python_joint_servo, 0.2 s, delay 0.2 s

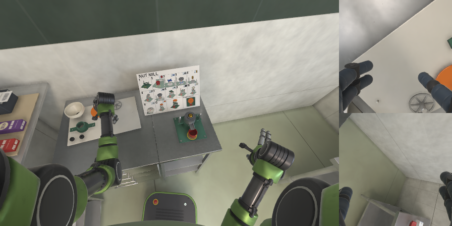R joints 29 -21 141 0 -108 0, 388 -391 247, 69 -38 -62, 55 -30 78, 126, tips 0 -75 146, 12 74 147, -12 74 147. L joints 16 14 88 -32 -78 -127, 555 415 120, -1 -1 -100, 36 93 -1, 67, tips 0 43 146, 12 -41 147, -12 -41 146. Torso joints 825. Base. Camera 103 5 918, 54 4 -84, 7 -100 0
right.servo_j([0.511, -0.358, 2.454, 0.002, -1.893, -0.008])
right.gripper.move(0.126)
right.move_thumb(0.000, -0.075, 0.146)
right.move_index(0.012, 0.074, 0.147)
right.move_middle(-0.012, 0.074, 0.147)
left.servo_j([0.279, 0.237, 1.540, -0.552, -1.356, -2.213])
left.gripper.move(0.067)
left.move_thumb(0.000, 0.043, 0.146)
left.move_index(0.012, -0.041, 0.147)
left.move_middle(-0.012, -0.041, 0.146)
torso.move(0.825)
base.move(0.000, 0.000, 0.000)

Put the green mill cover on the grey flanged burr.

right.servo_j([0.510, -0.358, 2.454, 0.001, -1.893, -0.007])
left.servo_j([0.490, 0.331, 1.361, -0.518, -1.221, -2.267])
left.gripper.move(0.068)
left.move_thumb(0.000, 0.043, 0.145)
left.move_index(0.012, -0.042, 0.147)
left.move_middle(-0.012, -0.042, 0.146)
